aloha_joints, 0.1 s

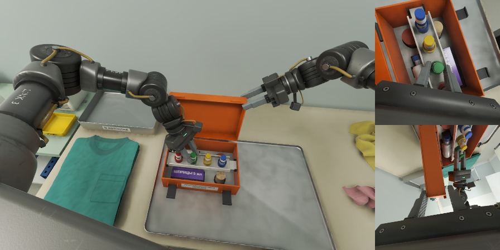R joints 90 17 -100 59 -46 52 53, 624 -26 258, -23 79 -57, -97 -19 12, 45. L joints 82 33 -106 103 -49 8 50, 455 110 98, -16 -47 -87, -94 33 0, 31. Torso joints 776. Base. Camera 124 23 687, 61 19 -77, 30 -95 0
[1.438, 0.575, -1.858, 1.805, -0.847, 0.148, 0.868, 0.28, 1.563, 0.302, -1.741, 1.023, -0.805, 0.901, 0.926, 0.41, 0.776, 0.000, 0.000, 0.000]

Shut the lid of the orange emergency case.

[1.446, 0.578, -1.854, 1.818, -0.852, 0.147, 0.879, 0.33, 1.563, 0.303, -1.740, 1.025, -0.805, 0.900, 0.927, 0.41, 0.776, 0.000, 0.000, 0.000]
